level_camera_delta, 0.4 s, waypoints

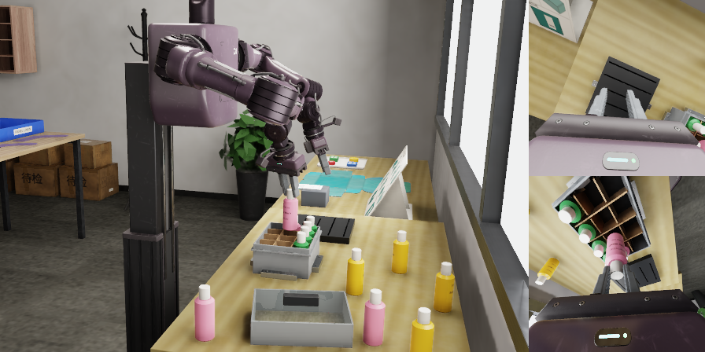R 85 415 1601, 21 94 28, -79 -1 62, 23. L 219 416 1912, 34 94 2, 9 -1 -100, 35. Base. Camera 624, 0 23 97, 100 -2 0

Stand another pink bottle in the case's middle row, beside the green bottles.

R501535500498500500495 L500500500500500500500 B500500500
